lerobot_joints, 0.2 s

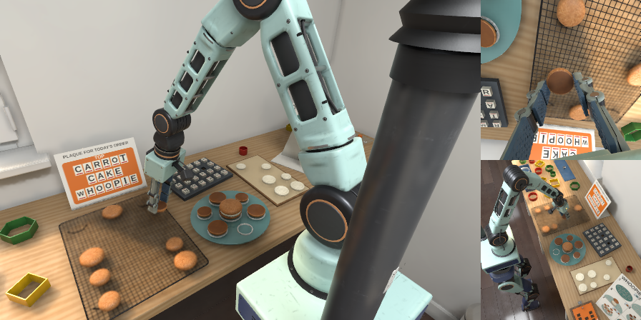R joints -7 26 11 119 -5 19 -10, 498 152 122, 24 13 -96, -50 87 -1, 40. Torso joints 425. Base. Camera -157 360 647, 69 -53 -50, -59 -80 3
{"j1.pos": -6.7, "j2.pos": 26.3, "j3.pos": 11.0, "j4.pos": 119.2, "j5.pos": -4.6, "j6.pos": 19.4, "j7.pos": -9.8, "grip.pos": 29, "t1.pos": 425.4, "forward.pos": 0.0, "left.pos": 0.0, "turn_left.pos": 0.0}

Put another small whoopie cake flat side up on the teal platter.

{"j1.pos": 7.5, "j2.pos": 23.3, "j3.pos": 19.2, "j4.pos": 126.4, "j5.pos": -3.1, "j6.pos": 17.5, "j7.pos": -24.3, "grip.pos": 28, "t1.pos": 425.3, "forward.pos": 0.0, "left.pos": -0.1, "turn_left.pos": 0.0}
